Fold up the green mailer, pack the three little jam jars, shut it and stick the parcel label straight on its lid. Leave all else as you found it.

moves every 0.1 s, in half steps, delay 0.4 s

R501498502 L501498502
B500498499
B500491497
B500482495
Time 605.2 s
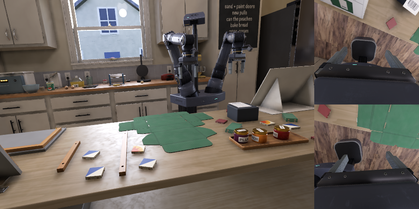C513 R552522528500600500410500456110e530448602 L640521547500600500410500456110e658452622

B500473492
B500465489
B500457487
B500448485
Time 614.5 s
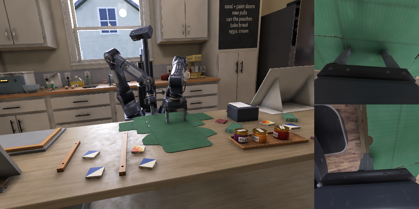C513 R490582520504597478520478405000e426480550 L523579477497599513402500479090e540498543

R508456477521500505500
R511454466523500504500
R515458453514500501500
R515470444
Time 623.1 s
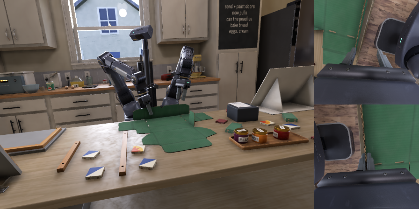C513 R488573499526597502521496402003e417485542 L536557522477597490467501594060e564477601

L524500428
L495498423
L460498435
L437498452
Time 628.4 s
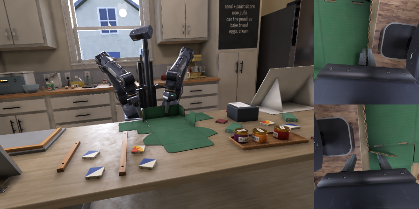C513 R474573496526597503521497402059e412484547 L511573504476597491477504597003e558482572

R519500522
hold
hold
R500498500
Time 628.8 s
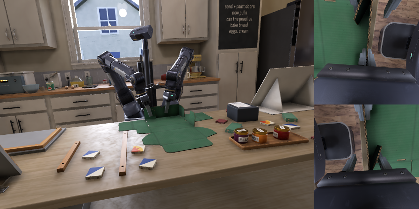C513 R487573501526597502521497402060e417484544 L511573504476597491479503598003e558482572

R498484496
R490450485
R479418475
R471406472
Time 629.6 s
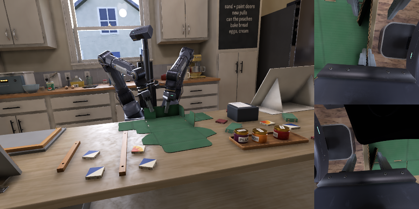C513 R488564500526597502521497402060e416483547 L510573504476597491479503598002e558482572

R475516445525548496487
R473516437529554495500
R472516436529556495492
R473514433529558495500
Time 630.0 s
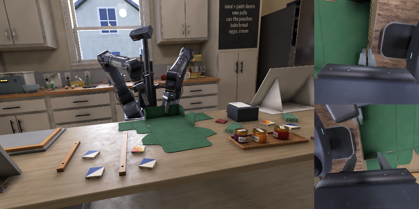C513 R483554494527596504513500401053e415483548 L511573504476597491479503598002e558482572

R473514433528556494492
R474514435528556494500
R474514435527556495491
R474514432528556496500
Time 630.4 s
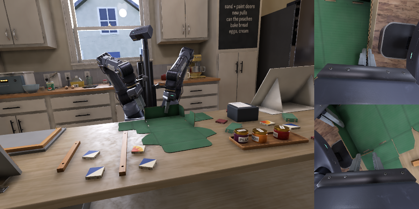C513 R477558482533594512477520405032e416487539 L511573504476597491479503598002e558482572

R475514434529556495493
R475514434528556494500
R474520435527554495494 L501496502499500503500
R478532439525550496500 L502486504498500505500
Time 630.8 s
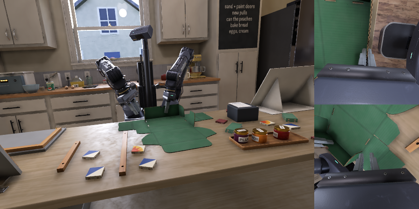C513 R471561468543589515444539427015e417494530 L510573504476597491479503598002e558482572

R488548452519540497500 L504476503497500511500
R499564478510522497500 L504470503496500514500
R512562498 L504474503498500513500
R524540507
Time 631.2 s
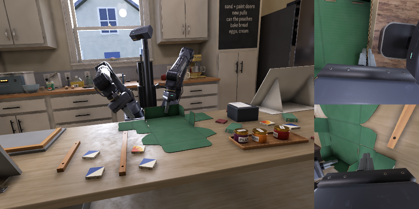C513 R466564454552584514424553463000e417503521 L511573504475597491479503598002e558482572

R535512510 L501494502
R540498510
R535498510 L499506503501500497500
L496528502503500489500
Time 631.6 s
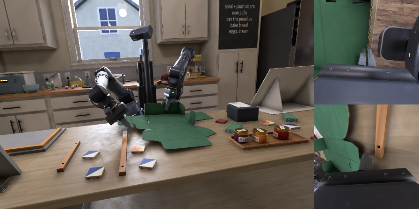C513 R465574447556582512420558483000e417510515 L511568504469595490479504598002e561481576

R512492505 L493538499503500485500
R520474507 L495526498
R535456510500500500500
R543452513
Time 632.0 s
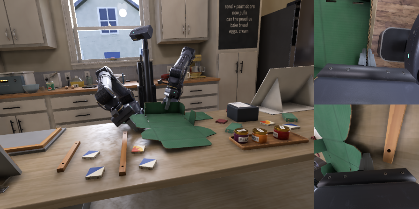C513 R472578449556582512420557483000e420509515 L511568504468594490478503598002e561481576

R546458514500500504500
R545470512497500515500
R550482512494500526500
R552496513492500532500 L499502503500502500500
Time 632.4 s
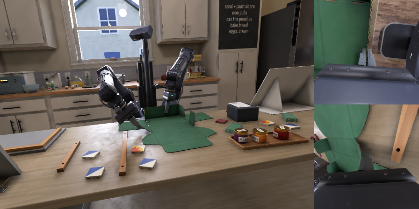C513 R476573450556582512420557483000e422507516 L511573504475597491478503598003e558482572

R551508513491500537500
R546516514491500539500
R543526513491500534500 L499500503
R538538511494500526500
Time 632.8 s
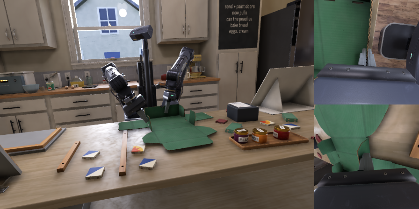C513 R486567452548587510415549482000e430503518 L511573504475596491478503597002e558482572

R527538508497500515500
R514524504
R503508501498500501500
hold
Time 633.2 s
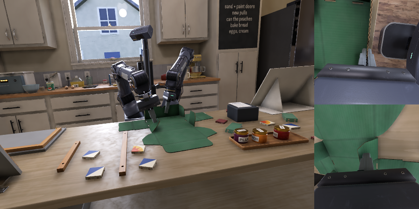C513 R495570454526596506406527480000e445502519 L511573504476597491478504598002e558482572

R499498503
hold
R499498503500500500540
R501498502500500500540
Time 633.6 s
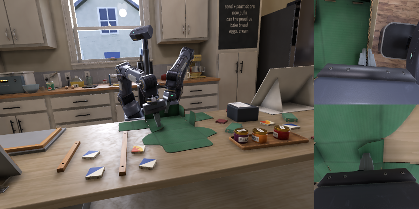C513 R499576455517599504404517479000e450504519 L511573504476597491478503598003e558482572

R501498502500500500540
R499500503500500500540
R499500503500500500540
R498498501500500500540
R500498500500500500533
hold
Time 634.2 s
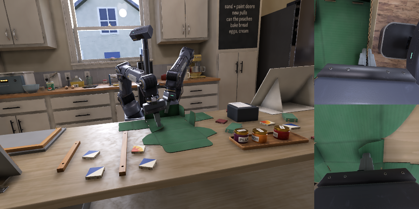C513 R499576455517599503404517479000e450504519 L511573504476597491479504598002e558482572

hold
hold
R497498499502500504500
R493492492510498518500
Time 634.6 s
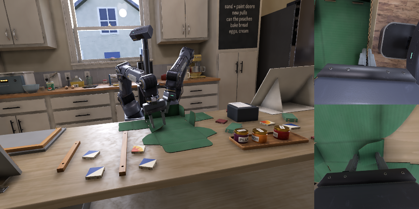C513 R499576455517599504404517479049e450504519 L511573504476597491479504598002e558482572

R491484487516498530500
R483484486516498530485
R469488489511498519500
R456492490505500509470
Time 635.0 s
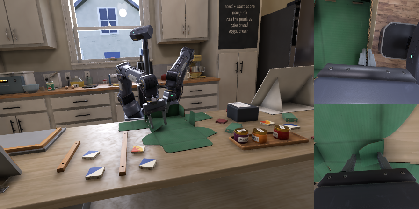C513 R499576455516599504404517479060e451504519 L511573504476597491479504598002e558482572

R450496491502500504500
R458498493501500502460
R477500496500500500461
R493498499
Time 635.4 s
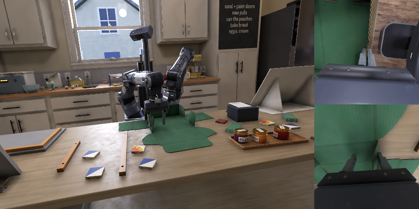C513 R496573452498599514402501479060e461517513 L511573504476597491479503598003e558482572

hold
hold
hold
hold
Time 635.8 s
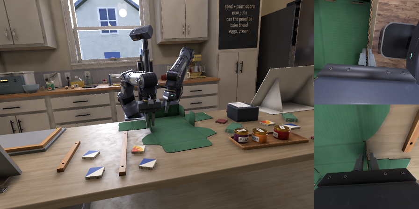C513 R488573450497599515402500479011e457516512 L511573504476597491479503598002e558482572

hold
hold
hold
R499496503
R497496504
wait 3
L498500501500500500527
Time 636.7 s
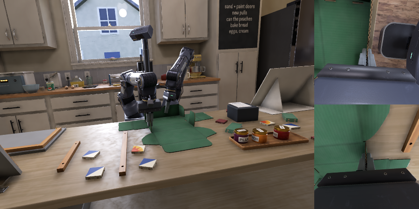C513 R488573450497599515402500479002e457516512 L511573504475597491479503598002e558482572

hold
hold
hold
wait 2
R499496503495500498500 L502490504500500500506
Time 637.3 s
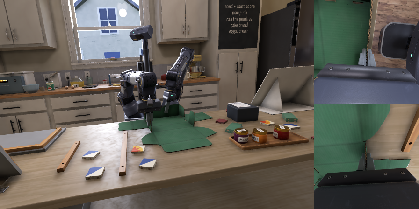C513 R488572450497599515402500479002e457515512 L511573504475597491479503598002e558482572

R499492507479500495500 L506472503
R497486511468500492500 L515442506500500500513
R497484515463500491500 L523408508499502498500
R496486514464500492500 L531404499499514498500
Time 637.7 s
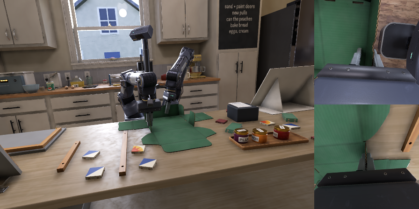C513 R488572450497599515402500479002e457516512 L510573504475596491479503598030e558482572

R498488513464500492500 L536438478499538498500
R497490511462500493500 L540474460501556497503
R496490514461500491500 L539494451500564496500
R497490515461498491500 L539498454500566496500
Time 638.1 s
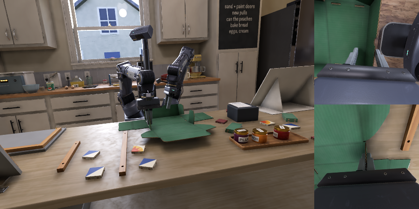C513 R487571452501600497402500480002e450500522 L513562505475597491480503598049e559480577

R497490515464498492500 L539498454497566495500
R497492515464498492500 L540500453497566495500
R495494516464500492500 L538500452498564496500
R497496515468500492500 L539500451500566496500
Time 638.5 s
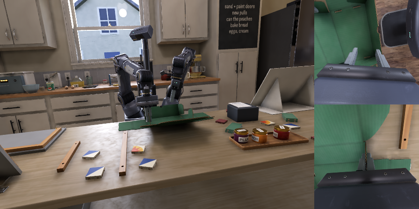C513 R487569454505597475402500480002e444488534 L520553499475597498508504600052e561483571

R500496509482500496500 L539498451500564496500
L539498454497564495503
L539498451497566495500
L537506455498564496500
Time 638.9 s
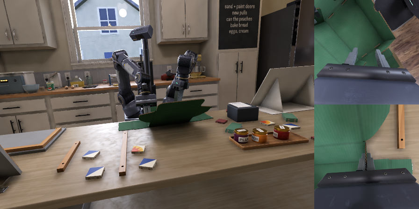C513 R486567457511585449402500479002e441481545 L529553488481598509557504582052e561491558

L531524465500554496500
L523542479498540496492
L509556495
L498562508499506498487
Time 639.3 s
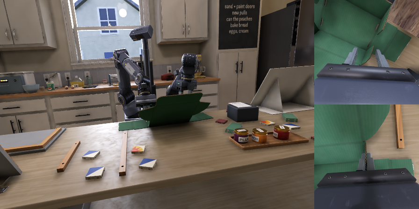C513 R486567458512582443402500479002e441480548 L537553477490598515588502548052e559500545

L493564513
L494554510500500500460
L497530506498498501460
L497508504498500501472
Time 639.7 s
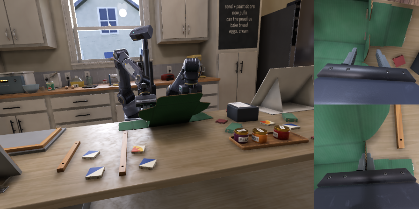C513 R486567458512582443402500479002e441480548 L542561472496598517598500521052e558507540

L499498503500500500500
hold
hold
hold
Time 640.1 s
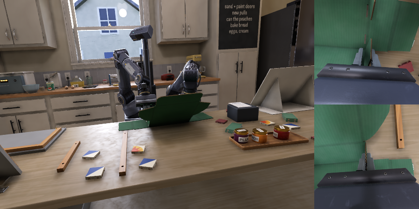C513 R486567458512582443402500479002e441480548 L541572474496598517598500521013e560507540

hold
R496498500497500499528
hold
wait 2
L501498502
